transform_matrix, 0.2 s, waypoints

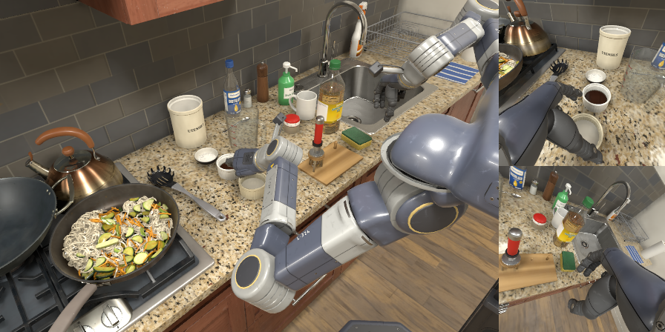R 360 -190 249, 5 -1 -100, 77 -64 4, 49, tips 15 14 124, 24 79 125, 6 79 125, -10 41 66, -22 39 59. L 568 122 108, 34 -48 -81, -81 -58 0, 96, tips 15 12 123, 24 -105 125, 6 -106 126, -9 -40 66, -21 -39 60. Base. Camera -38 622 759, 60 -48 -64, -66 -75 -4
right matrix: 0.641 0.766 0.048 0.360 0.768 -0.641 -0.010 -0.190 0.023 0.043 -0.999 0.249; gripper: 0.049; thumb: 0.015 0.014 0.124; index: 0.024 0.079 0.125; middle: 0.006 0.079 0.125; ring: -0.010 0.041 0.066; little: -0.022 0.039 0.059
left matrix: 0.468 -0.815 0.342 0.568 -0.658 -0.580 -0.480 0.122 0.589 0.000 -0.808 0.108; gripper: 0.096; thumb: 0.015 0.012 0.123; index: 0.024 -0.105 0.125; middle: 0.006 -0.106 0.126; ring: -0.009 -0.040 0.066; little: -0.021 -0.039 0.060
base: 0.000 0.000 0.000

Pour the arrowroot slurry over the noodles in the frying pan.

right matrix: 0.641 0.766 0.048 0.360 0.768 -0.641 -0.011 -0.190 0.022 0.044 -0.999 0.249; thumb: 0.014 0.015 0.124; index: 0.024 0.080 0.125; little: -0.021 0.039 0.059
left matrix: 0.468 -0.815 0.342 0.568 -0.658 -0.580 -0.480 0.122 0.590 -0.001 -0.808 0.108; index: 0.024 -0.106 0.124; little: -0.021 -0.039 0.059
